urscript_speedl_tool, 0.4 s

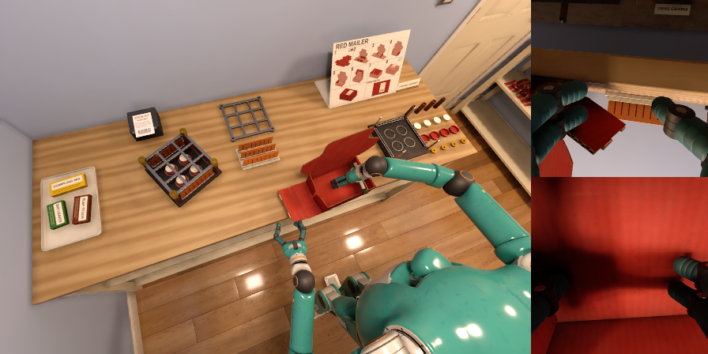R 427 954 416, -9 98 17, -92 -2 -40, 84, tips 0 -51 146, 12 51 146, -12 49 147. L 168 953 213, -13 44 89, -98 8 -18, 52, tips 0 35 145, 12 -34 146, -12 -34 146. Base. Camera 974, 8 91 40, 100 -8 0

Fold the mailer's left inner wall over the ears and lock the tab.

speedl(in_tool([0.000, 0.000, 0.000, 0.00, 0.00, 0.00]), a=5) # right
rq_move(78) # right
set_thumb([0.000, 0.003, 0.002]) # right
set_index([0.000, -0.003, 0.000]) # right
set_middle([0.000, 0.000, 0.000]) # right
speedl(in_tool([-0.103, -0.084, -0.007, 0.92, 0.36, -0.51]), a=5) # left
rq_move(149) # left
set_thumb([0.000, 0.000, 0.000]) # left
set_index([0.000, 0.000, 0.000]) # left
set_middle([0.000, 0.001, 0.002]) # left
set_base([0.000, 0.000, 0.000])
